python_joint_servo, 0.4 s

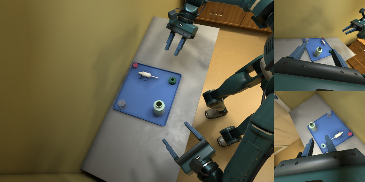R joints 55 57 -31 126 -104 86 24, 458 -202 280, 53 37 -76, 53 -84 -5, 38. L joints 121 -16 143 89 -70 -101 54, 562 135 271, 28 -91 -30, -93 -33 14, 85. Torso joints 385. Base. Camera 648 237 886, 0 -44 -90, -96 26 -13
right.servo_j([0.962, 1.003, -0.540, 2.198, -1.814, 1.499, 0.417])
right.gripper.move(0.038)
left.servo_j([2.106, -0.272, 2.491, 1.550, -1.219, -1.766, 0.949])
left.gripper.move(0.085)
torso.move(0.385)
base.move(0.000, 0.000, 0.000)

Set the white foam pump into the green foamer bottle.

right.servo_j([0.975, 0.869, -0.706, 1.946, -2.017, 1.625, 0.736])
left.servo_j([1.858, -0.283, 2.547, 1.323, -1.179, -1.748, 0.808])
